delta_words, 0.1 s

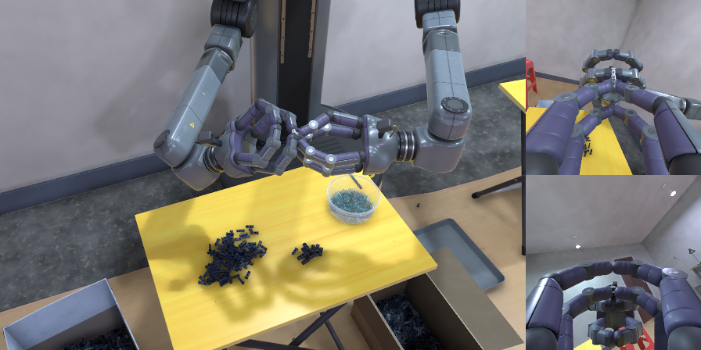R 47 587 700, 72 -64 -26, -1 37 -93, 0, tips 22 -9 155, 22 8 155, -22 10 156, -22 -12 156. L 78 648 725, -100 -2 2, 3 -35 94, 3, tips 22 11 175, 22 -11 176, -22 -7 175, -22 7 175. Camera 1441, 0 71 70, 100 0 0

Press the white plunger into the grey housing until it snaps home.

R up 1 tipaway 0t500501500i500498499m500497498r500503498 L right 0 close 3t500488495i502519491m500515493r500485493
